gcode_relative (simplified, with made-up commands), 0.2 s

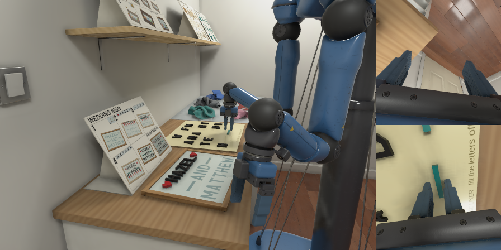R 286 -426 41, 0 1 -100, -96 29 0, 23. L 374 435 108, 17 12 -98, -30 95 6, 94. Base. Camera 501 944 463, 1 -96 -28, -100 -1 -2

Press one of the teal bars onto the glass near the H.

T1 G91 G1 X-0.1 Y0.1 Z-2.6 A-0.2 B0.1 C0.3 S23.1
